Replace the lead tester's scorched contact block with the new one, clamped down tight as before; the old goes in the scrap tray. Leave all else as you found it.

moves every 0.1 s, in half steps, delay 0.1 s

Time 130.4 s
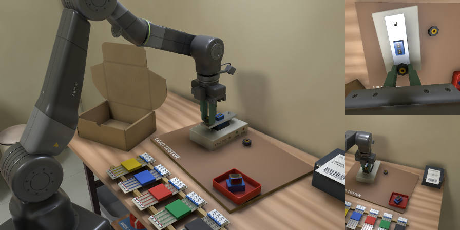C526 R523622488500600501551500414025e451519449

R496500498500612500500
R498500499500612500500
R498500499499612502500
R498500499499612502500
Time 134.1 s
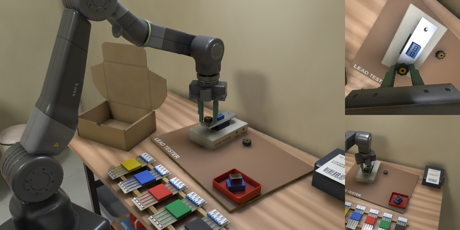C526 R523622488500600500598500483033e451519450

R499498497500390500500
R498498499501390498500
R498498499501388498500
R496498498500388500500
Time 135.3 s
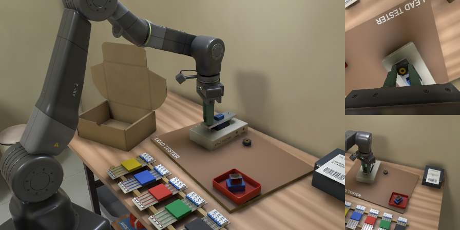C526 R523622488499600500477500597025e452519450

R498498499501508498500
R498498499500548500493
R498498499500588500504
R498498499498608499500
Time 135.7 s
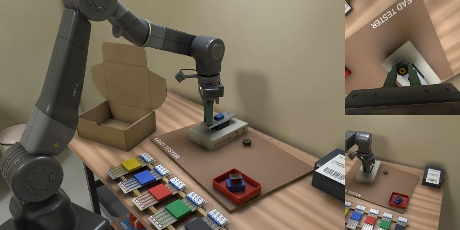C526 R523622488500600500501500600025e451519450

R498498499498612499500
R498498499500612500500
R498498499500610500500
R498498499498610499500
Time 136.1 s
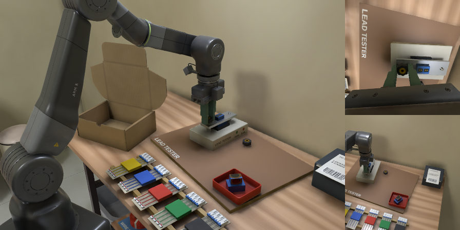C526 R523622488500600501575500566025e451519450

R498498499498612499500
R498498499500612500500
R498498499500612500500
R496498498500612500500
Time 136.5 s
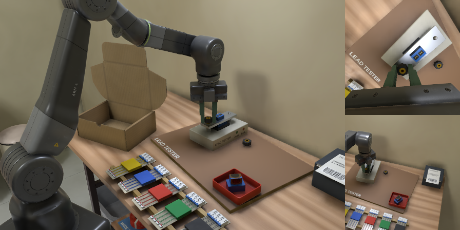C526 R523622488500600501599500489025e451519450

R496498498499612502500
R496498498499612502500
R496498498499612502500
R496498498499610502500
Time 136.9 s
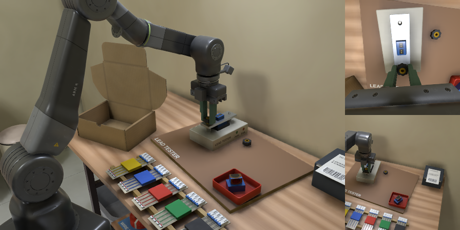C526 R523622488500600501558500419025e451519449

R496498498499610502500
R496498498499612502500
R496498498499612502500
R496498498499612502500
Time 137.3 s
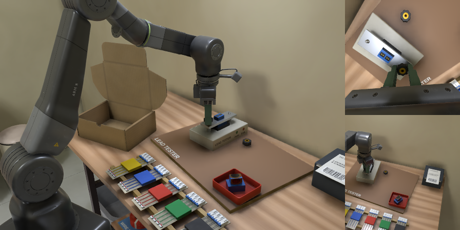C526 R523622488501600501479501402025e451519449

R496498498499612502500
R496498498499612502500
R496498498499612502500
R498498499499610502500
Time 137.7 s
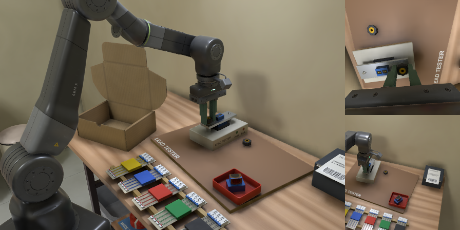C526 R523622488501600500419501441025e451519449

R498498499499610502500
R498498499499612502500
R498498499499606502510
R498498499500578500508
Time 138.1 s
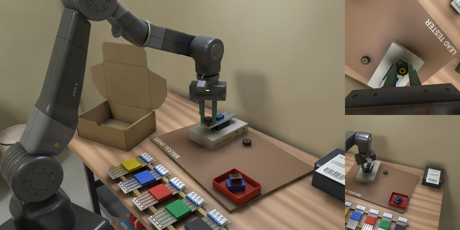C526 R523622488500600500405500530025e451519450

R498498499502546501500
R496498498501520503500
hold
R498498499500500500500
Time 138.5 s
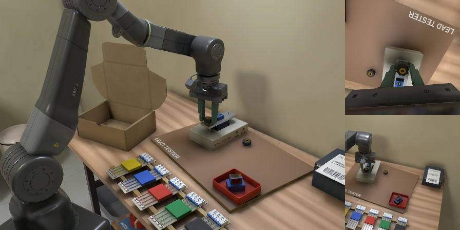C526 R523622488500600500418499557033e451519450

hold
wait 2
R498500499500454500500
R498500499500406500500
R498498499500390500500
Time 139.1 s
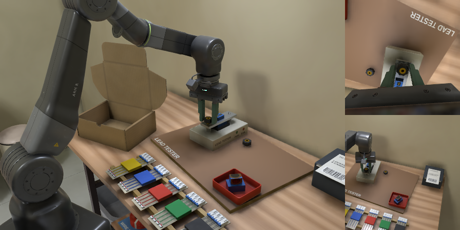C526 R523622488500600500411500546033e452519450

R498498499501390498500
R498498499501388498500
R498498499500388500500
R498498499500388500500
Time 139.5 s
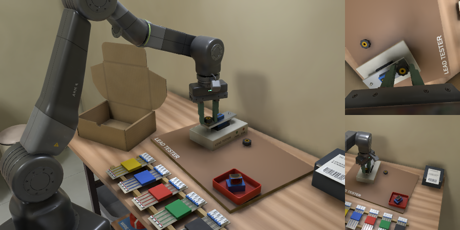C526 R523622488500600500406500465033e451519450

R498498499500388500500
R496498498500390500500
R498498499500390500500
R498498499500388500500
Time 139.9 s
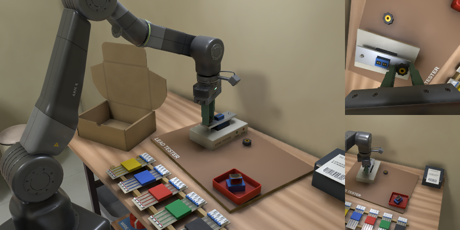C526 R523622488500600500463500407033e451519450

R498498499500388500500
R498498499500388500500
R498500499500388500500
R498500499500390500500
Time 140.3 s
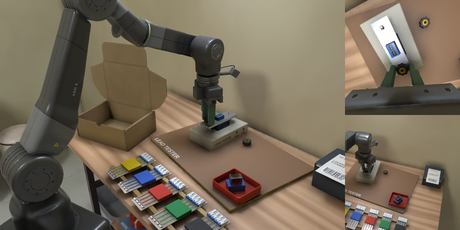C526 R523622488500600500544500410033e451519450

R498498499500390500500
R496498498500388500500
R498498499500388500500
R498498499500388500500
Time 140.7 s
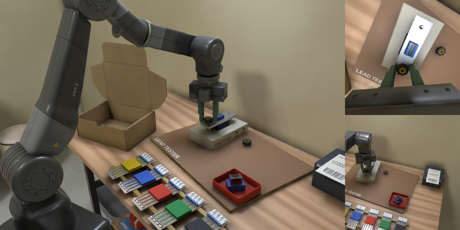C526 R523622488500600500596500472033e451519450

R498498499500388500500
R496498498500390500500
R498498499500390500500
R498498499500388500500
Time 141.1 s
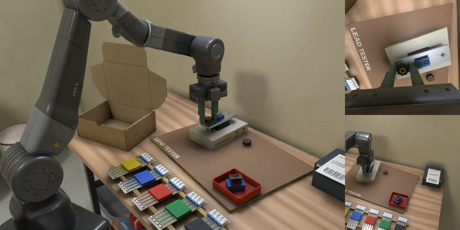C526 R523622488500600500585500553033e451519450

R498500499500388500500
R498500499502388501500
R498498499502392501487
R498498499501414498500
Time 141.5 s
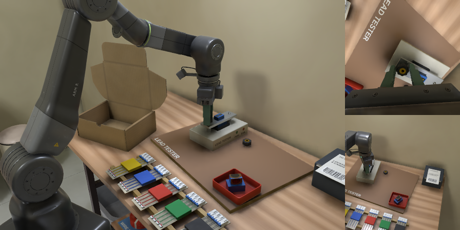C526 R523622488500600500518500598033e452519450

R498498499501440498500
R496498498500468500500
hold
R496498498500498500492
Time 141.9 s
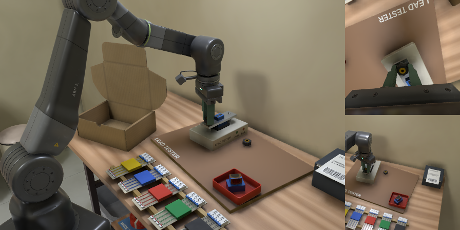C526 R523622488500600500472500596026e451519450

R496498498500508500500
R496498498500548500500
R498498499500590500500
R498498499500608500500
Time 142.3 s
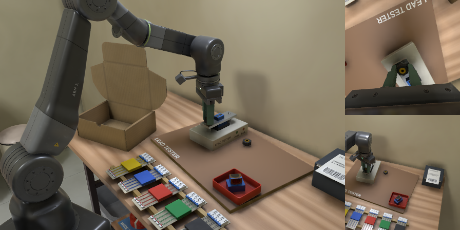C526 R523622488500600500483500599026e451519450

R498498499500612500500
R498498499500612500500
R498498499500612500500
R498498499500612500500
